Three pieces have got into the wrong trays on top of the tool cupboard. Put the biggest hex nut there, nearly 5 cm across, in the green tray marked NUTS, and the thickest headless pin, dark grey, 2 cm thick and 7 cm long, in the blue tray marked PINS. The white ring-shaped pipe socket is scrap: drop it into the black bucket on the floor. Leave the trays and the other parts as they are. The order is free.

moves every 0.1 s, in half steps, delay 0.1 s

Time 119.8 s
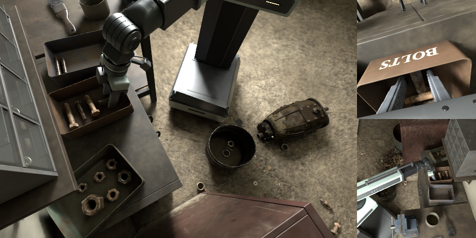C569 R450645321465592483544500410043e489583352

hold
hold
R500500498500496500500
R497500496500492500466
R497500496
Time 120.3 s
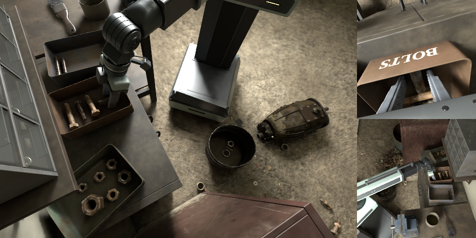C569 R450645321465592482546500411043e489583353

hold
hold
hold
hold
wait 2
R500496500
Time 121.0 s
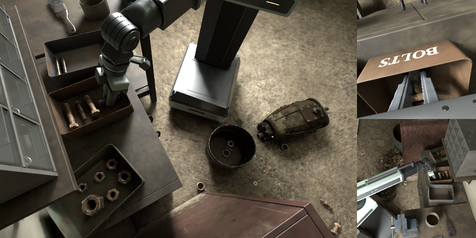C569 R449645321465592482547500412020e488583353

R500482500e500482500
R500464500e502466500
R500452500e504458501
R502444500e509456505
R502442500e509456507
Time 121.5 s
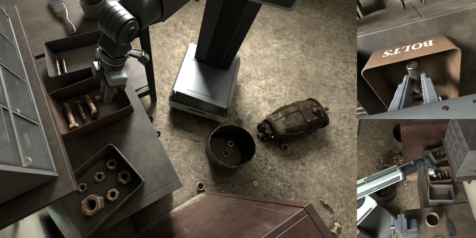C569 R449637321465592481547500412020e489577353

R500446502e505458503
R498458502e493458497
R500476500e491472495
hold
hold
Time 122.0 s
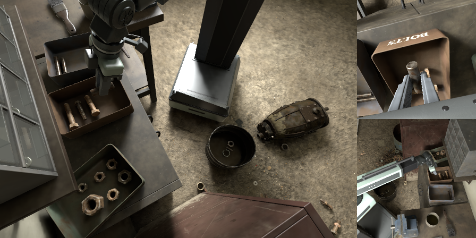C569 R450627321465592482547500412020e489565352

R500500500
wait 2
R494498515
R485498537500498500500
R476498560500496500500
R467500578500496500500
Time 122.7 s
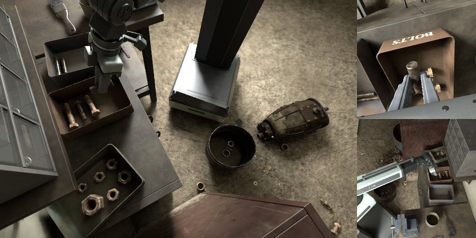C569 R448627324465592481547500412020e488566356

R464500586
R464500588502498500500
R464500586502496500500
R462498586
R467498580500498502500
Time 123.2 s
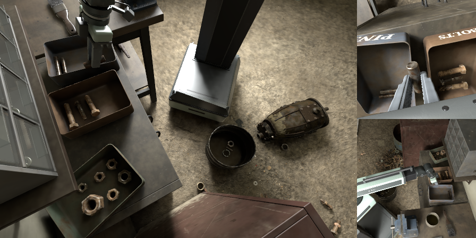C569 R439627348466592480551500414020e480566377

R472500569500498502500
R479500552
R485500535502500500500
R493500519
R497500507
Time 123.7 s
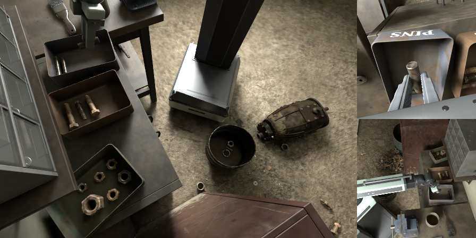C569 R432627364466592479552500415020e475566392

hold
hold
hold
R500504500e500506502
R500518500e500520502
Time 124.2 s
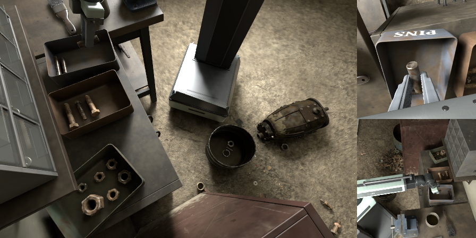C569 R431627365466592480552500415020e475566392

R500536500e498534500
R500550500e496544499
R500556500e493544497
R500554500e496544499
R502550500e500542502
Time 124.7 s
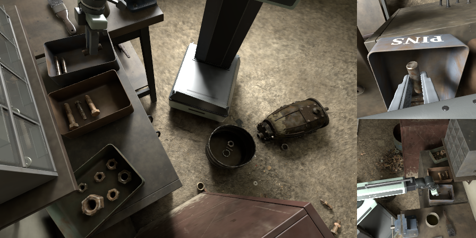C569 R431638365468593480552500415020e474575392

R502540500e507542505
R500522500e507528505
Re503508504
hold
hold
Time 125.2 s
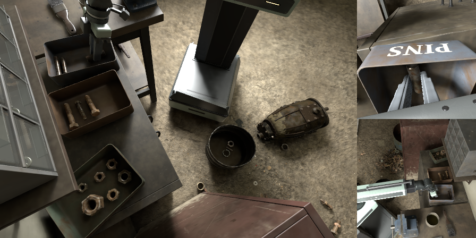C569 R431645365466592480552500415020e475583392

hold
R500500500500500500510
hold
hold
hold
hold
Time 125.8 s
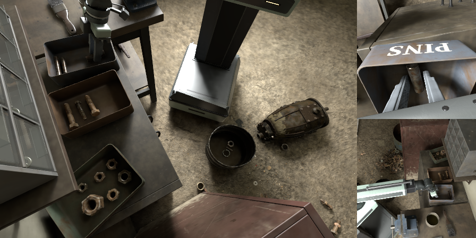C569 R431645365467592480552500415030e475583392

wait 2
R500490500e500492502
R500476500e500476502
R500460500e503464504
R500450500e505458505
R500442500e509456507
R500444500e509458507
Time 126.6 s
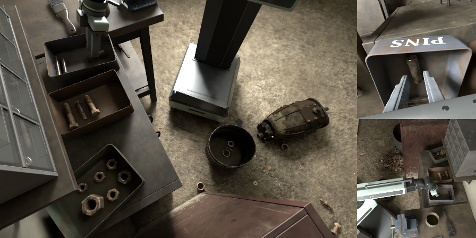C569 R431637365466592479552500415030e475576392

R502446500e505458503
R500448500e502458502
R500446500e502458502
R500448500e500458502
R500450500e500458502
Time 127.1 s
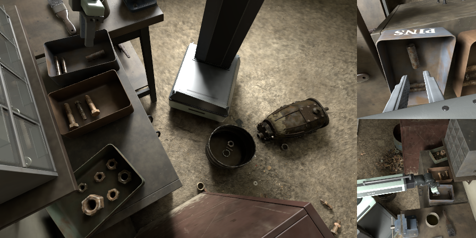C569 R431623365465591479552500415030e476561393

R500458500e494458499
R500472500e493468497
R500488500
hold
hold
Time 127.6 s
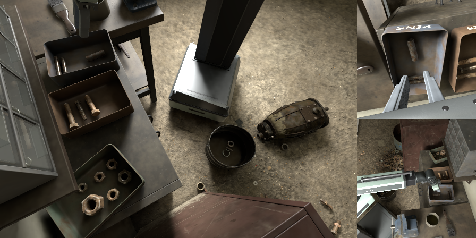C569 R431616365467592480552500415030e475554392

hold
R522498513500500500540
R542498526500500500540
R542498526500500500540
R529500518500500500540
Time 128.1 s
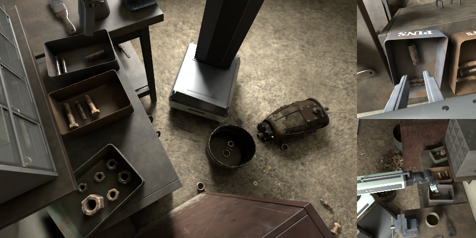C569 R437616369466592480552500415041e481554396

R513502508500500500534
hold
R500500500
hold
hold
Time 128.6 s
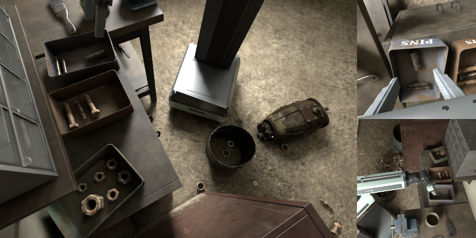C569 R440616370466592479552500415074e483554398

hold
hold
hold
hold
hold
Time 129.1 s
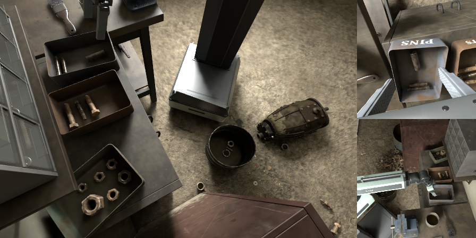C569 R440616370466592479552500415090e483554398

hold
hold
hold
hold
hold
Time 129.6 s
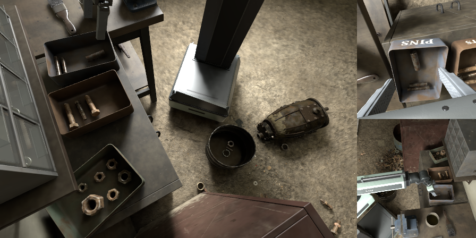C569 R440616370466592479552500415090e483554398

done
